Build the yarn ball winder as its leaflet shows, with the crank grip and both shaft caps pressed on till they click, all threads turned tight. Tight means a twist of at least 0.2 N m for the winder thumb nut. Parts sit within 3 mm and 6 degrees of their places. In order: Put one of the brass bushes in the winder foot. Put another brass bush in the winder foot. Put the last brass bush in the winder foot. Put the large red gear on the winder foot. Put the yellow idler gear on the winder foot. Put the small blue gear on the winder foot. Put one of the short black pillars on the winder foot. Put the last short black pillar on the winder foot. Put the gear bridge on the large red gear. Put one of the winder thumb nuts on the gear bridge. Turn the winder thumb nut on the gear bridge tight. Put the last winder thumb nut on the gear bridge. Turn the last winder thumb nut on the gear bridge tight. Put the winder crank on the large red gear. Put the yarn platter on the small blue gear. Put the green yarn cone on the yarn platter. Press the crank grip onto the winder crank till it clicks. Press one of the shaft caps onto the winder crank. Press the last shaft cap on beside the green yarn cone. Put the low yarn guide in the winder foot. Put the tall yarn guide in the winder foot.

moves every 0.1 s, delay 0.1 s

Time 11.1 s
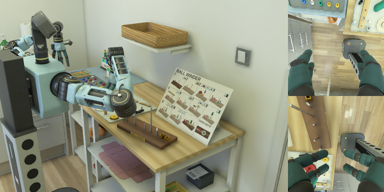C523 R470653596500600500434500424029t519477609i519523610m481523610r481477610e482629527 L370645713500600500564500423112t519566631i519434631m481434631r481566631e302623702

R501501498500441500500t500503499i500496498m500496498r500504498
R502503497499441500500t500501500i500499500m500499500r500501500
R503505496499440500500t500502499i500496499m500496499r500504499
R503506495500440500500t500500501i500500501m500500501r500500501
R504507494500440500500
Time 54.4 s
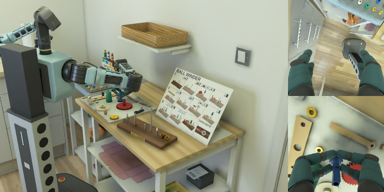C523 R467700703500600500586500449000t519494608i519508608m481515609r481485609e487645629 L332645747500600500582500443112t519566631i519434631m481434631r481566631e269623718

Rt500502500i500498499
Rt500501500i500499500m500498499r500502499
R500499499t500494501i500505501m500501500r500499500
Rt500487500i500511500m500505500r500495500
Rt500486500i500513500m500505500r500495500
Rm500505500r500495500
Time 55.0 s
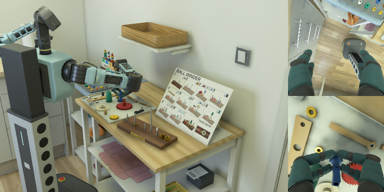C523 R467700703500600500586500449012t519486609i519514609m481518609r481482609e487645629 L332645747500600500582500443112t519566631i519434631m481434631r481566631e269623718

Rm500502500
Rr500499500
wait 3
R500495499
R500487499
R500478499
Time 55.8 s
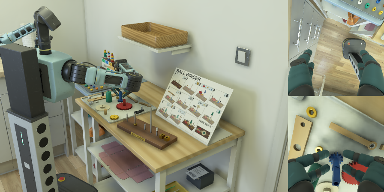C523 R467700703500600500586500449026t519479609i519521609m481521609r481479609e487645629 L332645747500600500582500443112t519566631i519434631m481434631r481566631e269623718

R500471499
R500469500
R499470502
R499474506
R498479511500501500500
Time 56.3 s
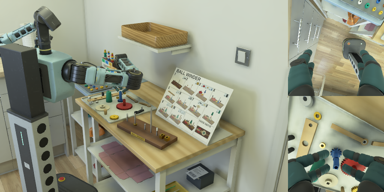C523 R467690703500600500586500449026t519479609i519521609m481521609r481479609e488641630 L332645747500600500582500443112t519566631i519434631m481434631r481566631e269623718

R497487518500502499500
R494497526500503499500
R492512528500504500500
R489528525500505500500
R488538517501505500500
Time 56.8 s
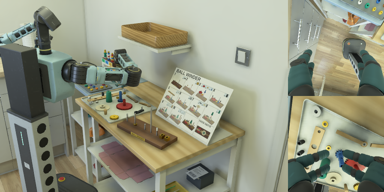C523 R465686710500600500585500447026t519479609i519521609m481521609r481479609e486640637 L332645747500600500582500443112t519566631i519434631m481434631r481566631e269623718

R488542508501505500500
R491538502
R494530498
R497520498
hold
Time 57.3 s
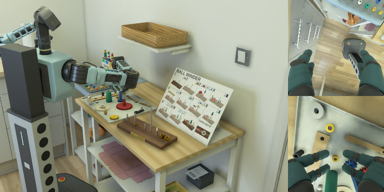C523 R462700714500600500582500443026t519479609i519521609m481521609r481479609e482646641 L332645747500600500582500443112t519566631i519434631m481434631r481566631e269623718

hold
hold
hold
hold
R499503499
R499507499
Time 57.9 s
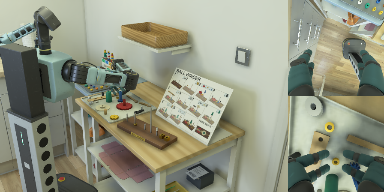C523 R461703714500600500582500442026t519479609i519521609m481521609r481479609e482647641 L332645747500600500582500443112t519566631i519434631m481434631r481566631e269623718

R499509499
R500509499
R500506499
hold
hold
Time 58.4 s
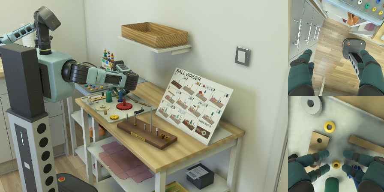C523 R461706714500600500582500442025t519479609i519521609m481521609r481479609e482648641 L332645747500600500582500443112t519566631i519434631m481434631r481566631e269623718

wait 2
Rt500504500i500495500m500495500r500505500
hold
Rt500504500m500495500r500505500
Rt500504500i500495500m500495500r500505500
Rt500504500i500495500m500495500r500505500
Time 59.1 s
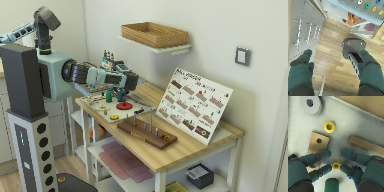C523 R461706714500600500582500442015t519484609i519516609m481515609r481484609e482648641 L332645747500600500582500443112t519566631i519434631m481434631r481566631e269623718

Rt500504500i500495500m500495500r500505500
Rt500504500i500495500m500500501r500500501
Rt500504500i500495500m500501500r500499500
Rt500504501i500495501
Rt500504500i500495500
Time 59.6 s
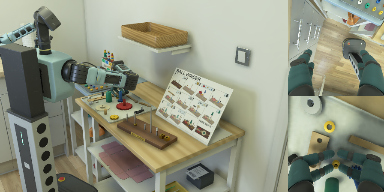C523 R461706714500600500582500442003t519490609i519510609m481513609r481487609e482648641 L332645747500600500582500443112t519566631i519434631m481434631r481566631e269623718

Rt500505500i500495500
Rt500500499i500499499m500498499r500502499
Rt500500499i500499498m500497499r500503499
hold
Rt500502499i500497498m500496499r500504499
